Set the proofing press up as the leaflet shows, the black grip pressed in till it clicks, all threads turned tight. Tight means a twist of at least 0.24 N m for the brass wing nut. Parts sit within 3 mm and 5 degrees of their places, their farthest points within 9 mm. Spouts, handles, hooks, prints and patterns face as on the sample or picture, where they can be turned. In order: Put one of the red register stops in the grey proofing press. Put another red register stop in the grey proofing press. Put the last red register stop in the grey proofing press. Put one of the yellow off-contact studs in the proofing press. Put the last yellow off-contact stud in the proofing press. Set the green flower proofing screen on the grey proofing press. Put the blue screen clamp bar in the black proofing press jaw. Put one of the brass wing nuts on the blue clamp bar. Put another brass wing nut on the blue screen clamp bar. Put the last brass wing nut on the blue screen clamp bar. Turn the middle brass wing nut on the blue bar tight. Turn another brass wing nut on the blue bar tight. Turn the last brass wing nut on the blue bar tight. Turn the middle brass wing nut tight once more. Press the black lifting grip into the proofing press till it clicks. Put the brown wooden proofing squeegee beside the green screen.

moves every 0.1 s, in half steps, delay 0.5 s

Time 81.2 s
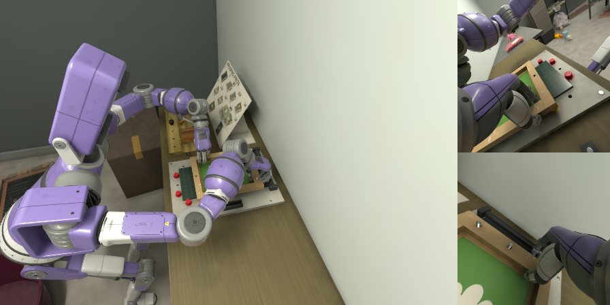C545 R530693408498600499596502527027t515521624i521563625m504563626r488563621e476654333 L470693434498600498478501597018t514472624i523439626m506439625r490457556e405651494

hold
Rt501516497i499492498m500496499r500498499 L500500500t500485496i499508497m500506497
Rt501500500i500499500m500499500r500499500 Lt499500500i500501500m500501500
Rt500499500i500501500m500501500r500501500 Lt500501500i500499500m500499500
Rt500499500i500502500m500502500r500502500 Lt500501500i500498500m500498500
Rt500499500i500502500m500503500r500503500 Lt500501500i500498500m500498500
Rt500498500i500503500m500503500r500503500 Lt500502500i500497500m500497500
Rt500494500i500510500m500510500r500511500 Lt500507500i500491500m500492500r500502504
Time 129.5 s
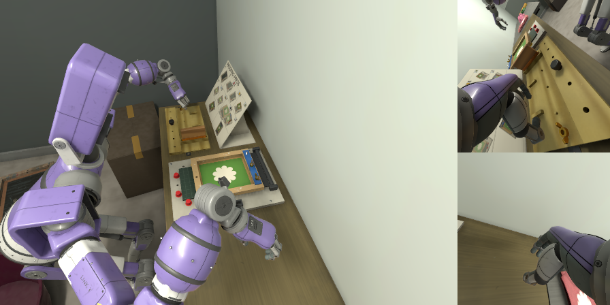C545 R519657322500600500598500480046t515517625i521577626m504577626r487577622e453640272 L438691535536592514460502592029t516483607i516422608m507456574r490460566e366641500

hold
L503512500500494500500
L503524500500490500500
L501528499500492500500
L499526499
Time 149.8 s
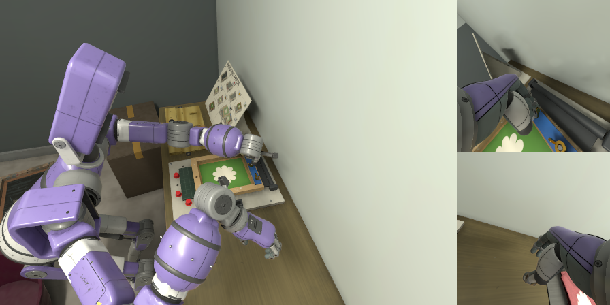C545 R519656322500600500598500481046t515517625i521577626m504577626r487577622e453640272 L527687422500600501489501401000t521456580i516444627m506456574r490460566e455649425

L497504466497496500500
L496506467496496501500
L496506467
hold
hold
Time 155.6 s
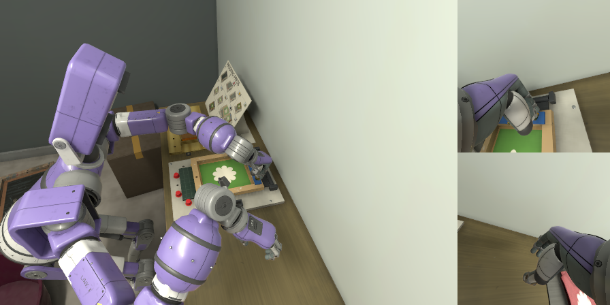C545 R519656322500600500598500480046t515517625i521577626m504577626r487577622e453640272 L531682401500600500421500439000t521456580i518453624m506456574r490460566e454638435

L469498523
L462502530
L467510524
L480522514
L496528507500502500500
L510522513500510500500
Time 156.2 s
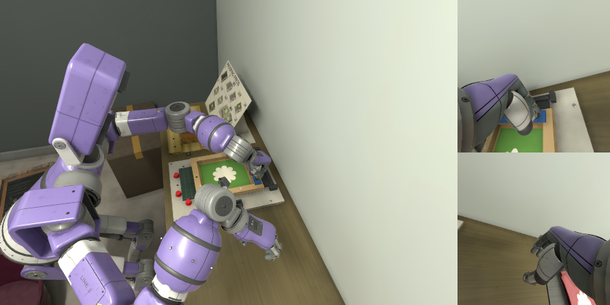C545 R519657322500600500598500480046t515517625i521577626m504577626r487577622e453640272 L528681402500600500421500439000t521456580i518453624m506456574r490460566e453638440

L520510523500520500500
L530500518500524500500
L535500507500524500500
L534500489500524500500i499497501
L527500476500524500500i499497501e506494483
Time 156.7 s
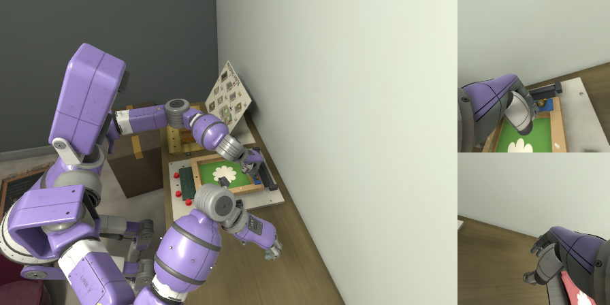C545 R519657322500600500598500480046t515517625i521577626m504577626r487577622e453640272 L524686407500600499419500441000t521456580i518453624m506456574r490460566e451641447

L511500466500524500500i499497501
L497500463499522499500
L480500469499524499500
L470502482500524500500i500501500
L465500498500524500500i500503499
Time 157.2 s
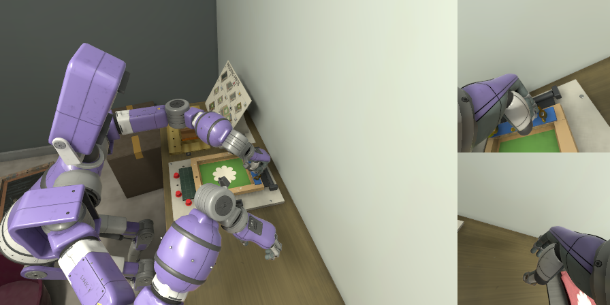C545 R519657322500600500598500480046t515517625i521577626m504577626r487577622e453640272 L532686407500600500408499460000t521456580i517452625m506456574r490460566e451641447

L466500511500524500500
L476500527500522500500i500503499
L490502535500522500500i500503499
L507502538500524500500i500503499
L521502533500524500500i500503499
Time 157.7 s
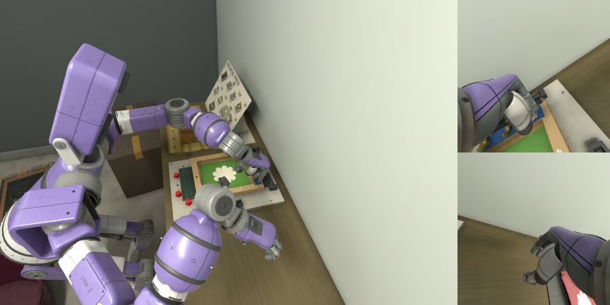C545 R519657322500600500598500480046t515517625i521577626m504577626r487577622e453641272 L527686401500600500402500481000t521456580i517448626m506456574r490460566e450642451

L532500521500524500500e500498500
L538500504500522500500i499498501e507498484
L534500486500524500500e514496475
L524502473500524500500
L511500466500524500500
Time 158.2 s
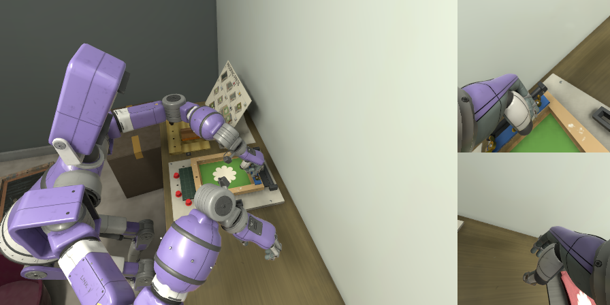C545 R519656322500600500598500480046t515517625i521577626m504577626r487577622e453641272 L526687408501600500400501502000t521456580i518455623m506456574r490460566e445644460

L494500463500522500500i499497501
L479502470500522500500i499497501
L468502482500524500500i499497501
L466500500500524500500
L467500515500524500500i500501500
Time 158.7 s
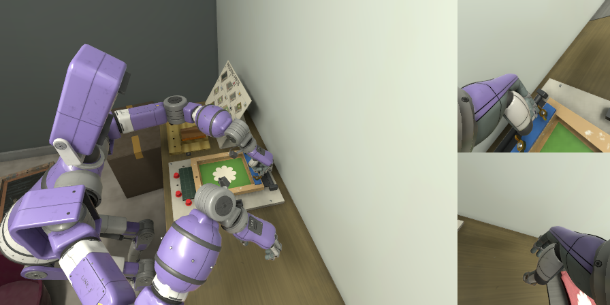C545 R519657322500600500598500480046t515517625i521577626m504577626r487577622e454641272 L533687405500600500403500524000t521456580i518454624m506456574r490460566e448643455

L477500528500524500500i500503499
L490502535499524501500
L508502537499524501500i500503499
L524500533500524500500i500502499
L534500517500524500500i500503499
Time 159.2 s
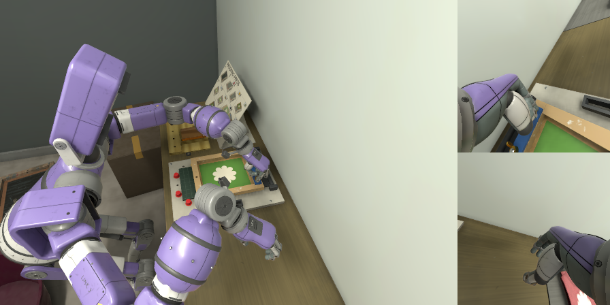C545 R519657322500600500598500480046t515517625i521577626m504577626r487577622e454641272 L526687402501600500410501544000t521456580i516448626m506456574r490460566e446645459

L538502502500524500500i500503499
L533502482500522500500
L524502470501522499500i499498501
L507500465501524499500i499496502
L493500465500524500500
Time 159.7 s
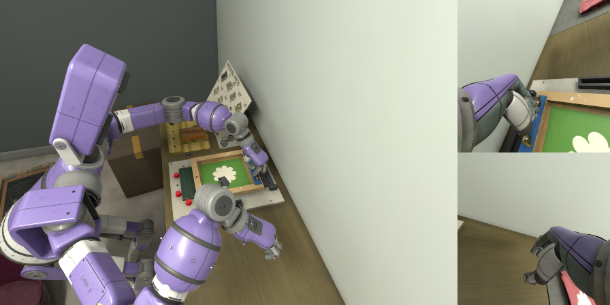C545 R519656322500600500598500480046t515517625i521577626m504577626r487577622e454641272 L528687410500600499422501562000t521456580i518454624m506456574r490460566e445647460

L477502472500524500500i499496501
L469502486500524500500i499496501e493502513
L466500503500524500500i499497501
L470498513500522500500i499496501
L482502510500514500500i499497501
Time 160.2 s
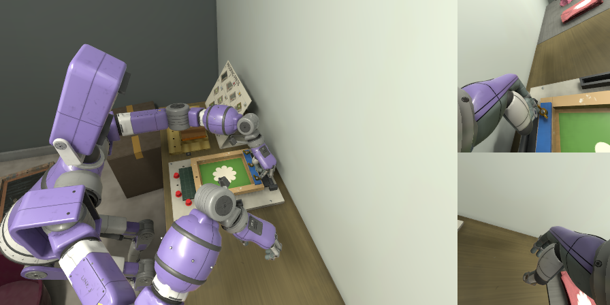C545 R519657322500600500598500480046t515517625i521577626m504577626r487577622e454641272 L533687403500600499437501578000t521456580i518454624m506456574r490460566e451647448

L491502506i500502500
hold
Li501506498
L500500503i501507498
L499500507i501509498
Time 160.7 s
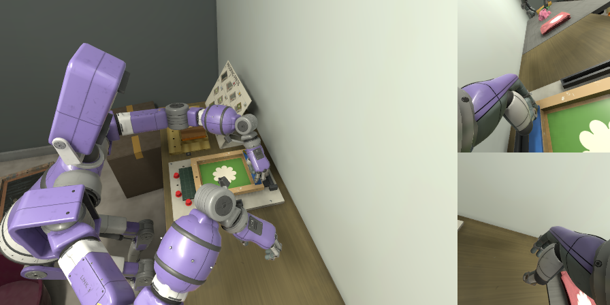C545 R519657322500600500598500480046t515517625i521577626m504577626r487577622e453640272 L526687402501600499453501588000t521456580i516443627m506456574r490460566e449648452

L497500511i502510497
L497500514i502511497
L499500516i502512496
L499500516i502513496
Li502516495
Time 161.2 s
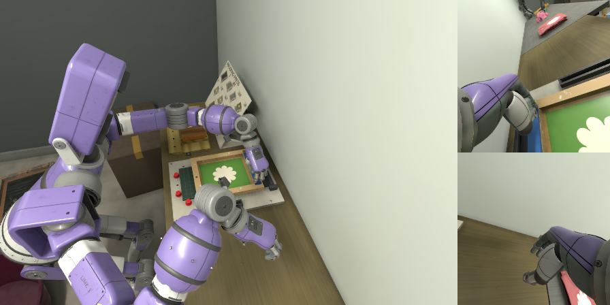C545 R519657322500600500598500480046t515517625i521577626m504577626r487577622e453640272 L525687402500600499453501588000t521456580i516442627m506456574r490460566e449648452

Li502517495
L501500510i502519494
hold
Li503519493
L504500507
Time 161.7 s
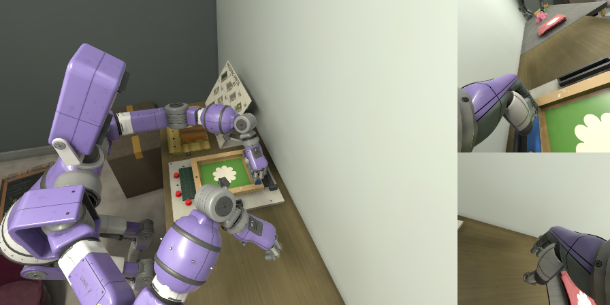C545 R519657322500600500598500480046t515517625i521577626m504577626r487577622e453640272 L525687404500600499453501589000t521456580i516441627m506456574r490460566e448649454

L514500492
L518500484i503517494
L510498496501500501500i503516494
L499498513500502500500i503514494
L493496521i503513494
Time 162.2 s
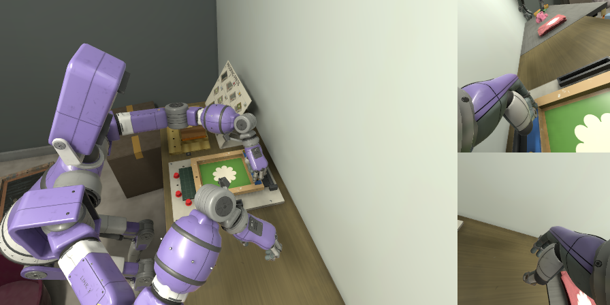C545 R519657322500600500598500480046t515517625i521577626m504577626r487577622e453640272 L525687403500600499454501589000t521456580i516445626m506456574r490460566e449649453

L493498524501502499500i502513494
L493500527503502500500i503514494
L493500530501502501500i503515493
L493502530501502501500i503516493
L494504531501502501500i504520492
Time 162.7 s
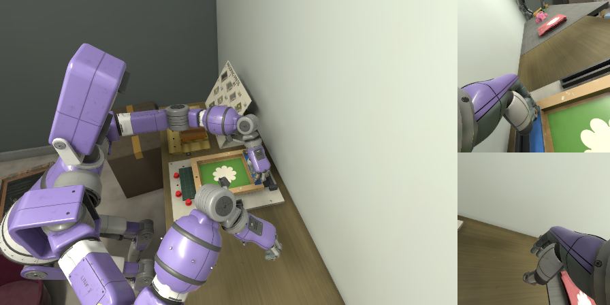C545 R519657322500600500598500480046t515517625i521577626m504577626r487577622e453640272 L527687402500600499455501589000t521456580i517452625m506456574r490460566e450648450

L494504531501502501500i501521492
L497498520500504500500i497504498
L499498510i498493504
L500498508500504500500i498491504
L500500508i499493503
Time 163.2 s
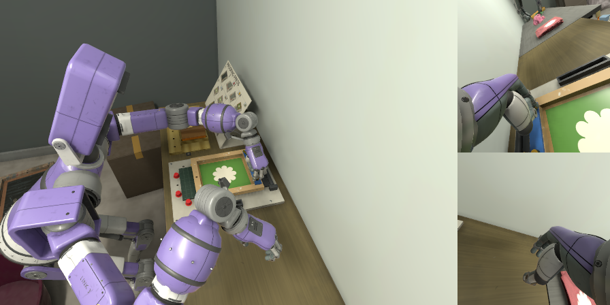C545 R519657322500600500598500480046t515517625i521577626m504577626r487577622e453640272 L525687406500600500457500590000t521456580i521456623m506456574r490460566e448649453

L500500506500502500500
Li500498501
hold
hold
hold
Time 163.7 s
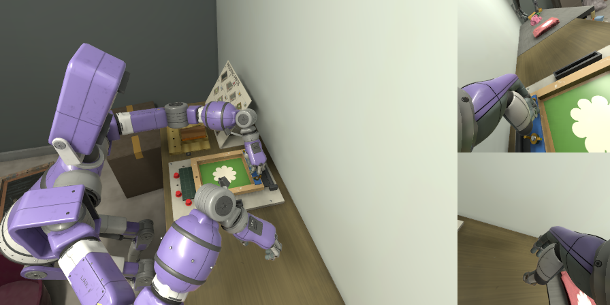C545 R519657322500600500598500480046t515517625i521577626m504577626r487577622e453640272 L524687410500600499460501592000t521456580i518454624m506456574r490460566e448649454

L501500501
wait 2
L500482497
L501466493
L509470472
L517484452e517478458
L517504449
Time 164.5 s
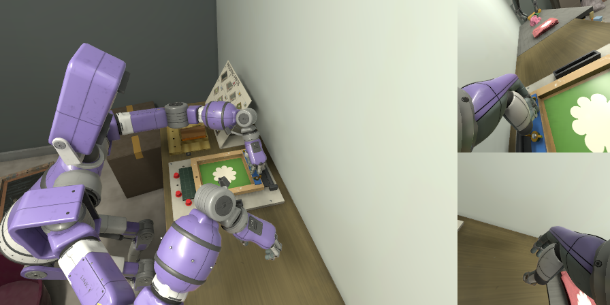C545 R519657322500600500598500480046t515517625i521577626m504577626r487577622e453640272 L524687411500600499460501592000t521456580i518452625m506456574r490460566e448648454

L513518465
L507528482
L501528496
L496520507
L490508518
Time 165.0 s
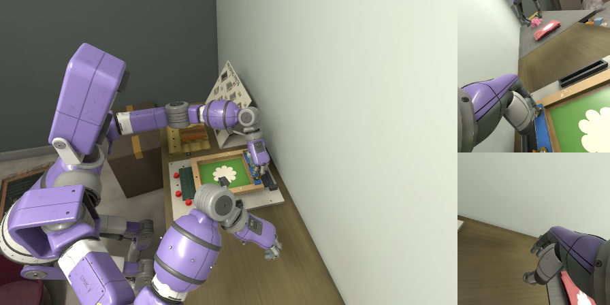C545 R519657322500600500598500480046t515517625i521577626m504577626r487577622e453640272 L527682403500600500461500592000t521456580i518452625m506456574r490460566e451644447

L491498520
L493500518
L493500518i500503499
L493502521
L491502523i500506498
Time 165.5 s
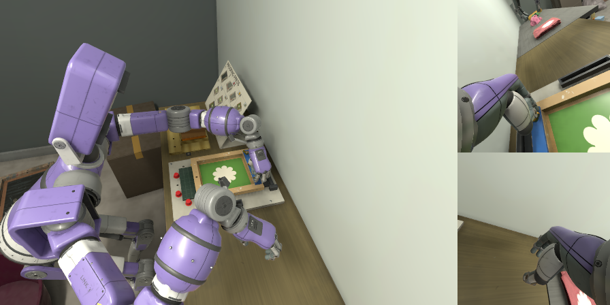C545 R519657322500600500598500480046t515517625i521577626m504577626r487577622e453640272 L527687403500600499460501592000t521456580i517451625m506456574r490460566e451647447

L493502524i501512497
L494504525i502515496
L497504525i503520495
L499504527
L498506530i504525493
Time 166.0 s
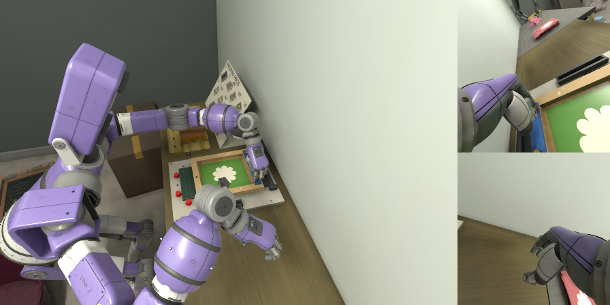C545 R519657321500600500598500480046t515517625i521577626m504577626r487577622e453640272 L525687405501600499461501592000t521456580i515441627m506456574r490460566e449648451

L497506531
L498506533i505528492
Li505530491
Li502532490
Li498533489
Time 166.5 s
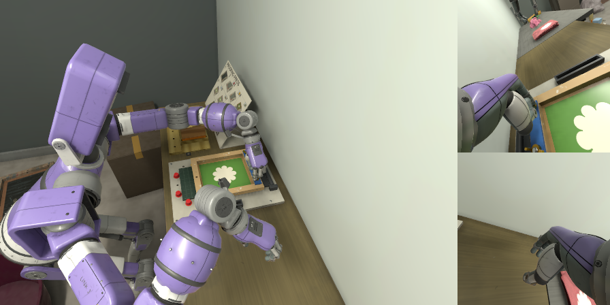C545 R519657321500600500598500480046t515517625i521577626m504577626r487577622e453640272 L525686406501600498461502592000t521456580i515436628m506456574r490460566e449648453

Li501535488
L499506527i503536487
Li506537486
Li508538485
Li509539484
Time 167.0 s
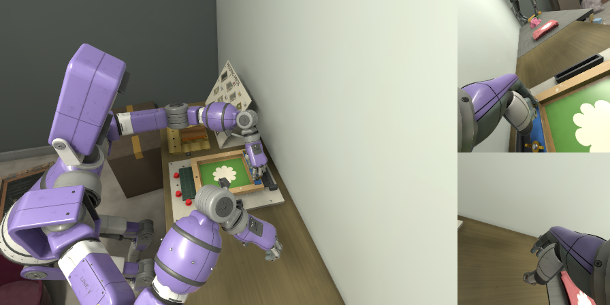C545 R519657321500600500598500480046t515517625i521577626m504577626r487577622e453640272 L525686407501600498461502592000t521456580i519435629m506456574r490460566e448648453

hold
Li509539484
L503504528
L507504510
L511504489i509539483
L511502480i509536484
L507494484i508531484
L501476499i508526485
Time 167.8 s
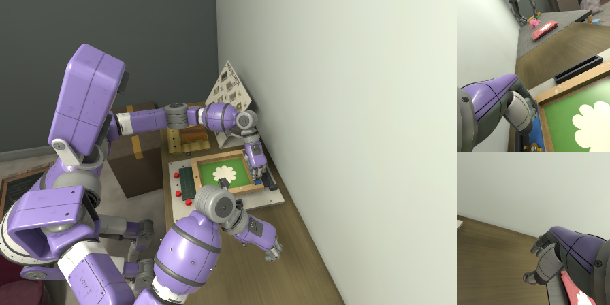C545 R519657321500600500598500480046t515517625i521577626m504577626r487577622e453640272 L524686406500600498462502592000t521456580i515438628m506456574r490460566e449649453

L499464513i507522486
L494468531501488499500i507520486e489480537
L490482538500476500500i500501500
L487494547500468500500i498491505
L489496551500466500500i498491505
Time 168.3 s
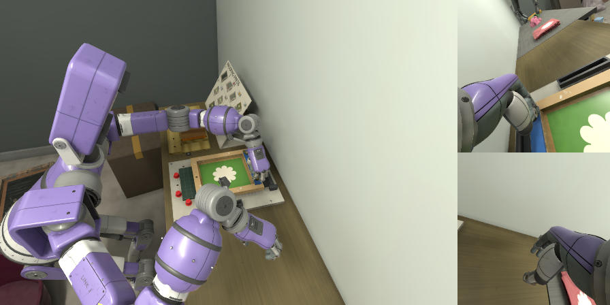C545 R519657322500600500598500481046t515517625i521577626m504577626r487577622e453640272 L526684402500600499461501592000t521457581i519464620m506456574r490460566e451647448

L486498554499464501500i499495502
L486498557499464501500
L486500557500464500500
L486500557500466500500i500498501
L486500557500466500500e463494545
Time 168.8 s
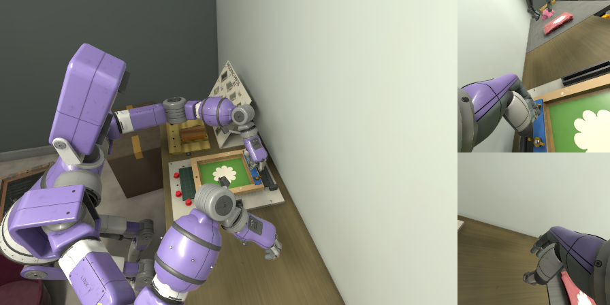C545 R519657322500600500598500481046t515517625i521577626m504577626r487577622e453640272 L524681413501600500440500580000t521458581i518458622m506456574r490460566e445645461

L487500558500464500500e469488540
L487502552500466500500i499498501
L489504548500468500500i499498501
L491510537501476501500
L494516525501486501500i500498501
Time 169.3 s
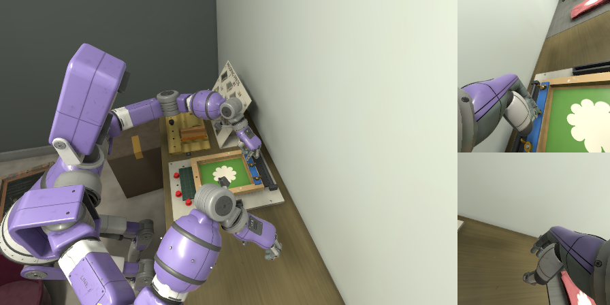C545 R519657322500600500598500480046t515517625i521577626m504577626r487577622e453640272 L520681426501600499419501559000t521457580i518455623m506456574r490460566e436645474

L496524513500494500500
L499528507
L497522517
L497510528
L506500534500498500500
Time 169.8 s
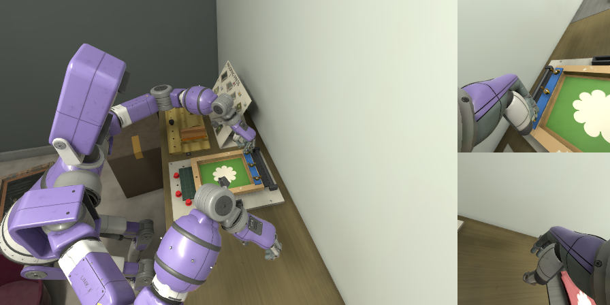C545 R519657322500600500598500480046t515517625i521577626m504577626r487577622e453641272 L517683437500600500408500538000t521456580i517453624m506456574r490460566e429645480

L517500531
L530500518i499499500
L535502504
L535500487500498500500
L527500473i499497501
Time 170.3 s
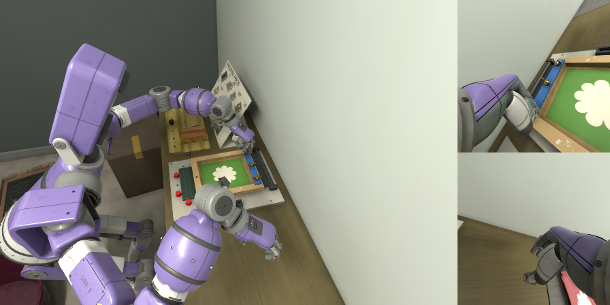C545 R519656322500600500598500480046t515517625i521577626m504577626r487577622e453641272 L517687442501600500407501537000t521456580i518453624m506456574r490460566e427647482

L510500465e516492484
L494500463i499497501
L480500472500498500500i499496501
L469502480
L465502498i499497501
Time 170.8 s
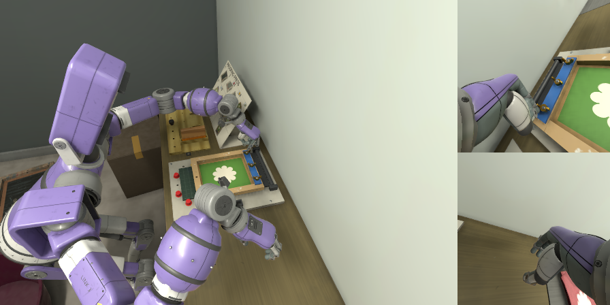C545 R519657322500600500598500480046t515517625i521577626m504577626r487577622e453641272 L525687442500600499407500536000t521456580i518455624m506456574r490460566e433647477

L466500514i499496501
L476500527500498500500i499497501
L489502534i500501500
L507502538
L521502535
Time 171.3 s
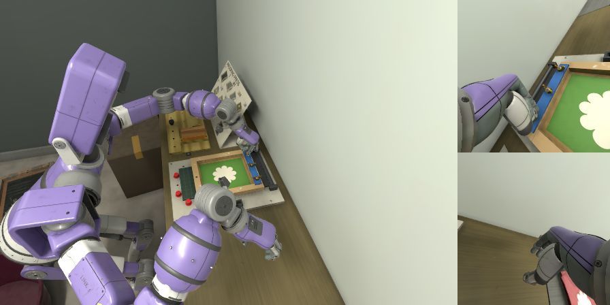C545 R519657322500600500598500480046t515517625i521577626m504577626r487577622e453640272 L520687436500600499406500535000t521456580i517452625m506456574r490460566e431646479

L532500518i500501500
L537500503500498500500
L534500486i500499500
L524500473i499497501
L510500465i499497501e514492486
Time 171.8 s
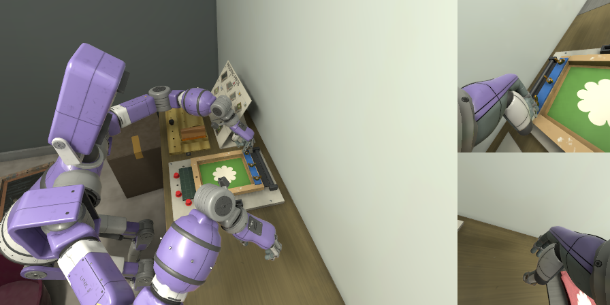C545 R519656322500600500598500480046t515517625i521577626m504577626r487577622e453640272 L518687444500600499406500534000t521456580i517452625m506456574r490460566e427647482

L494500463500498500500
L479500470i499498501
L469502483500498500500
L463502500
L466502514
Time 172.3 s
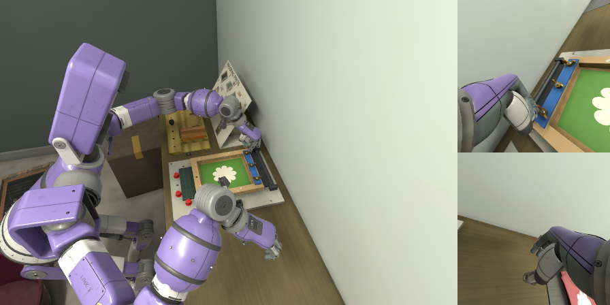C545 R519657322500600500598500480046t515517625i521577626m504577626r487577622e453640272 L525687441500600499406500533000t521456580i517453624m506456574r490460566e433646476

L477500528
L491500537500498500500i500501500
L508500537
L523502531
L532502516i500499500
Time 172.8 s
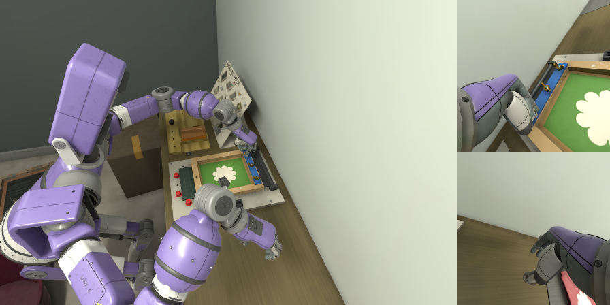C545 R519657322500600500598500480046t515517625i521577626m504577626r487577622e453640272 L517687438500600499405500532000t521456580i517451625m506456574r490460566e429646481

L535502502500498500500i500499500
L531500483i499497501
L524500470
L507500465i499497501e513494487
L492500466500498500500e501494499
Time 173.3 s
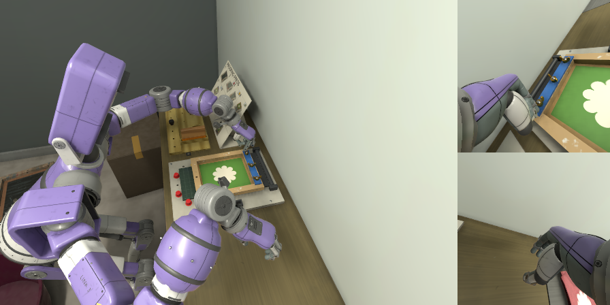C545 R519656322500600500598500480046t515517625i521577626m504577626r487577622e453640272 L520687445500600499405500531000t521456580i518454624m506456574r490460566e428647481

L477500474e490498510
L472500483i500498501e484498516
L479502493i500498501
Li500501500
L497502500i500505499
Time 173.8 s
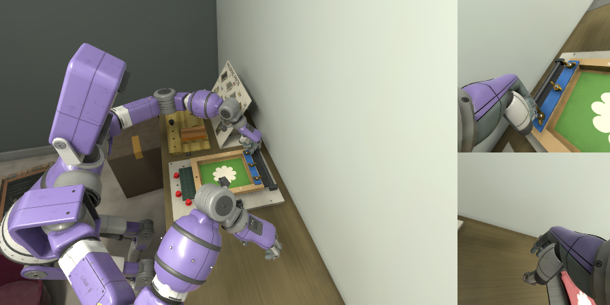C545 R519657322500600500598500480046t515517625i521577626m504577626r487577622e453640272 L524688439500600499404500530000t521456580i517451625m506456574r490460566e433646477

Li501506498
L497502500i501507498
L493502501i501508498
L489502503i502510497
L487502504i502511497
L487502507i502513496
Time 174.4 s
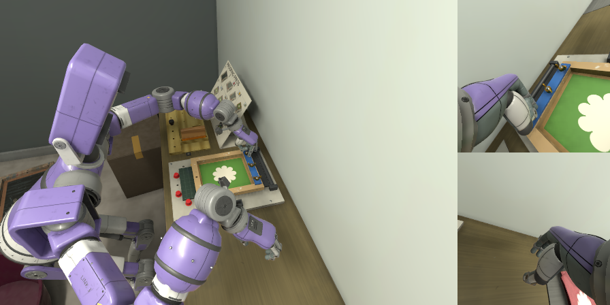C545 R519657322500600500598500480046t515517625i521577626m504577626r487577622e453640272 L520687436501600499404501529000t521456580i516444627m506456574r490460566e431646479

Li502516495
L491502508i502518495
Li502515495
Li500503499
L500502500i499496501
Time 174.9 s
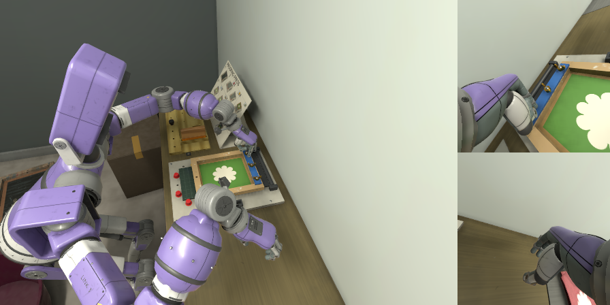C545 R519657322500600500598500480046t515517625i521577626m504577626r487577622e453640272 L519687436501600499404501529000t521456580i516441627m506456574r490460566e430646480

L494500506i500497501
L491500514i500498501
L493500518
L496500516
L499500510i499498501
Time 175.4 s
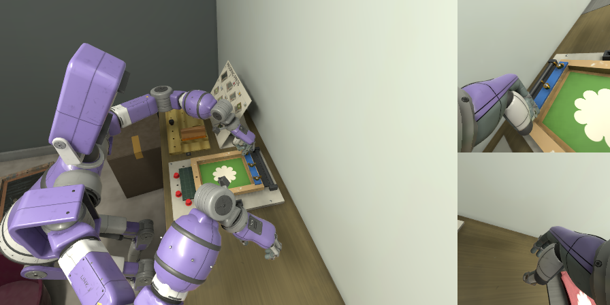C545 R519657322500600500598500481046t515517625i521577626m504577626r487577622e453640272 L518688437500600499404500529000t521456580i518457623m506456574r490460566e429646480

L499500504
hold
hold
L503500508
L504500516
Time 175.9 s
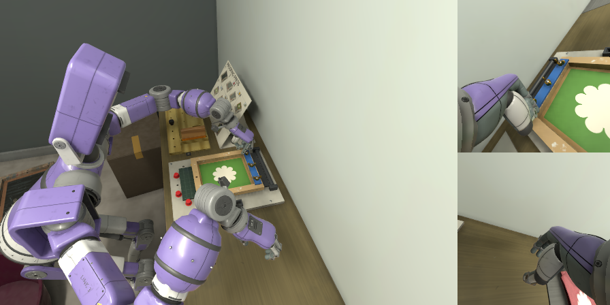C545 R519657322500600500598500480046t515517625i521577626m504577626r487577622e453640272 L516688441500600499404501529000t521456580i518454624m506456574r490460566e427646482

L508500517
L511500514
L510500507
hold
L501500501
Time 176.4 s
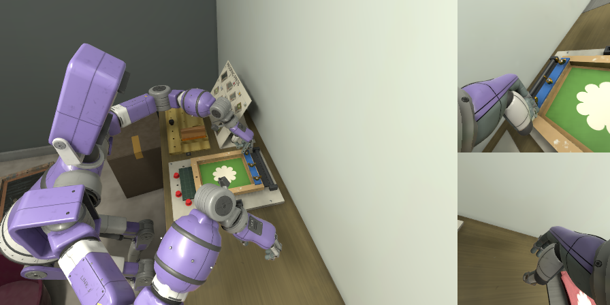C545 R519657322500600500598500480046t515517625i521577626m504577626r487577622e453640272 L517688442500600499404500529000t521456580i517454624m506456574r490460566e427646483

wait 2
L506500503
L510500504i499496501
L513500504i499496501
L516500504
hold
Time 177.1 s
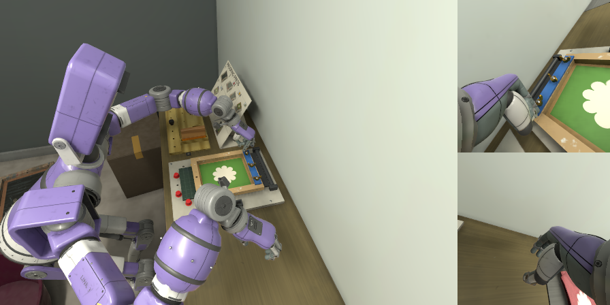C545 R519657322500600500598500480046t515517625i521577626m504577626r487577622e453640272 L518688444500600499404500529000t521456580i518455624m506456574r490460566e427646482

Li499493503
Li499492503
hold
L503500503i498489504
L492500497i498488504
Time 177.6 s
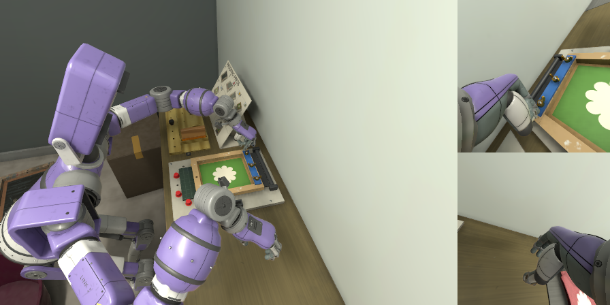C545 R519656322500600500598500480046t515517625i521577626m504577626r487577622e453640272 L520688445500600499404500530000t521457581i518458622m506456574r490460566e429647481

L482500493i497487504
L486494491500498500500i497487504
L493486496501496501500i499494502
L501478499500492500500i500499500
L506474494500492500500i500502499
